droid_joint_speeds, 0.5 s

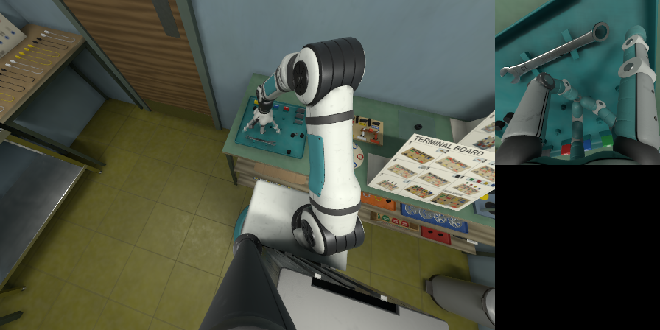R joints -31 44 101 0 35 17, 525 277 33, 0 0 -100, 97 23 0, 9, tips 0 -12 132, 100 -33 140, 8 10 132, -8 10 132, -100 -32 140. Torso joints 698. Base. Camera -4 205 817, 35 10 -93, 28 -96 0

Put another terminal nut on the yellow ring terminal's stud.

[0.00, -0.01, 0.00, 0.00, 0.01, 0.00, 1.00, 0.000, 0.000, 0.000, 0.000, 0.000, 0.000, 0.000, 0.000, 0.000, 0.000, 0.000, 0.000, 0.000, 0.000, 0.000, 0.000, 0.000, 0.000, 0.000]
